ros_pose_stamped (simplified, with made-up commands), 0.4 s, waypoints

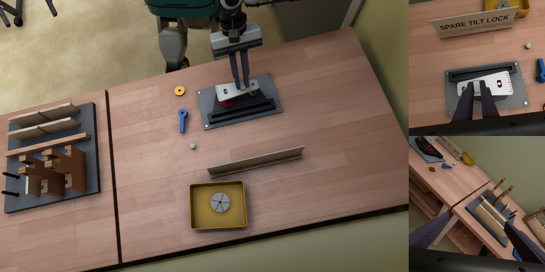R 333 -396 236, 71 44 -54, 69 -60 42, 128. L 436 274 109, 39 15 -91, 36 -93 0, 15. Base. Camera 867 347 867, -31 -19 -93, -17 97 -14
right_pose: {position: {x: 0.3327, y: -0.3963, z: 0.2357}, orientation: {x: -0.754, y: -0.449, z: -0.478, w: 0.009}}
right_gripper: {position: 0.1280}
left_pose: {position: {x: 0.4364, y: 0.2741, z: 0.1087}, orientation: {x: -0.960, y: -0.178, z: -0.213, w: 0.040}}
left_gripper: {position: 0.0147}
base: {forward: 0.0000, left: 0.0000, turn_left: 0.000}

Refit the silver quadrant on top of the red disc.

left_pose: {position: {x: 0.4364, y: 0.2741, z: 0.0844}, orientation: {x: -0.960, y: -0.178, z: -0.213, w: 0.040}}
left_gripper: {position: 0.0001}
base: {forward: -0.0002, left: 0.0000, turn_left: 0.000}
